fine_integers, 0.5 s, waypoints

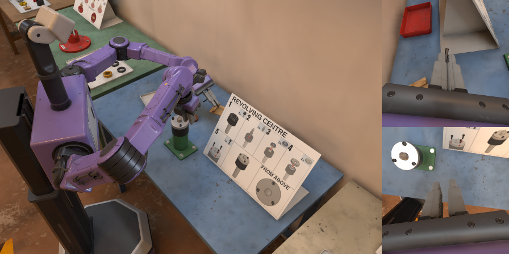R 473 -94 1091, 19 13 -97, 68 -73 4, 15. L 645 124 942, 40 -74 -54, -91 -25 -33, 5. Base. Camera 282 -899 1883, 17 68 -71, 97 -25 -1
47289,-9361,109072,-28546,-11247,-3577,1469,64525,12439,94237,18594,-16900,12986,454,0,0,0

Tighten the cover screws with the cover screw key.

45497,-8298,111006,-28968,-12170,-41,1469,55081,5038,102038,10760,-21037,16673,25,-2,0,-1
